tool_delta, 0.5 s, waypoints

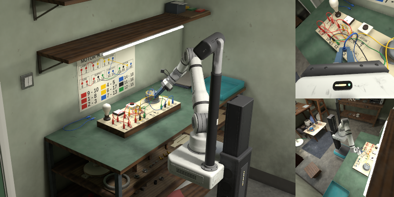R 68 1157 2695, -69 70 -18, -12 14 98, 12. Base. Camera 1337, 0 40 92, 100 -1 0

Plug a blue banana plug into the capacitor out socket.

R452523547494502484488 B500500500
